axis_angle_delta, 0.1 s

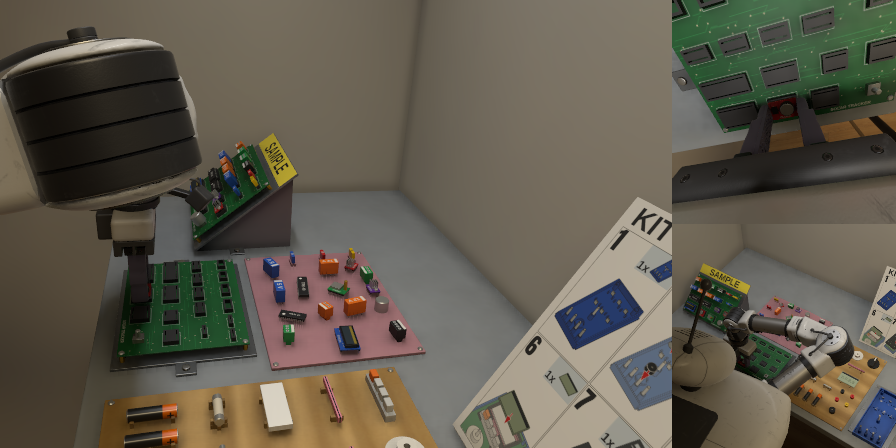R 560 148 884, 0 0 -100, -17 -99 0, 31. Camera 496 -552 1293, 41 81 -41, 91 -42 7

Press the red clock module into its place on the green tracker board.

position: 0.0 0.0 -0.6; rotation: 0.53 0.81 -0.25 0.2; gripper: 0.0
